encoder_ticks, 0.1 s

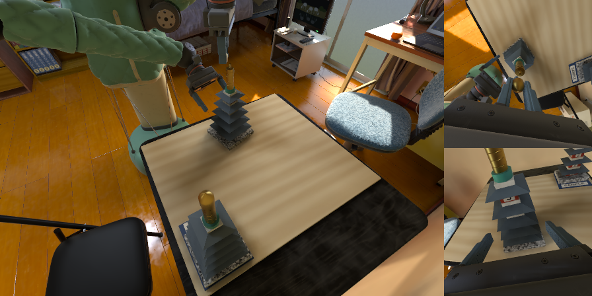R joints 110 -10 -108 115 -142 75 114, 538 391 868, 73 44 -53, 51 -86 0, 110. L joints -8 133 13 120 -51 71 102, 590 409 1054, 0 0 -100, 94 -34 0, 23. Torso joints 487. Camera 1132 310 1319, -63 9 -77, 19 98 -4
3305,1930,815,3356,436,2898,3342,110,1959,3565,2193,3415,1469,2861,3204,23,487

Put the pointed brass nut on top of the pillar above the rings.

3300,1928,814,3336,436,2885,3329,110,1960,3559,2186,3407,1463,2864,3194,18,487
